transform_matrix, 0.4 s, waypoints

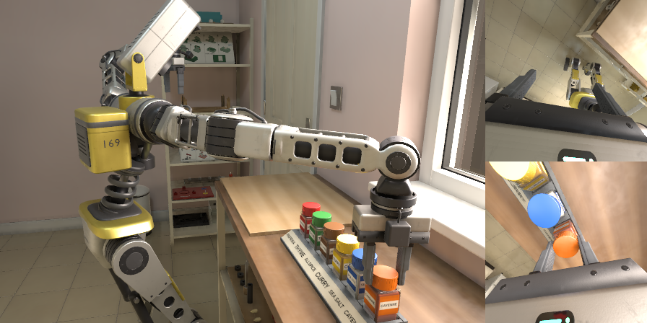R 180 -764 103, 0 0 -100, 79 -61 0, 43. L 280 260 360, 0 0 -100, 0 -100 0, 110. Base. Camera -340 -1083 452, 56 79 -25, 82 -58 0
right matrix: 0.611 0.792 -0.003 0.180 0.792 -0.611 0.004 -0.764 0.001 -0.005 -1.000 0.103; gripper: 0.043
left matrix: 1.000 0.001 0.001 0.280 0.001 -1.000 -0.001 0.260 0.001 0.001 -1.000 0.360; gripper: 0.110
base: 0.000 0.000 0.000

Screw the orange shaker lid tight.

right matrix: 0.998 0.067 0.006 0.181 0.067 -0.998 -0.002 -0.763 0.006 0.002 -1.000 0.101; gripper: 0.033
left matrix: 1.000 0.001 0.001 0.280 0.001 -1.000 -0.001 0.259 0.001 0.001 -1.000 0.360
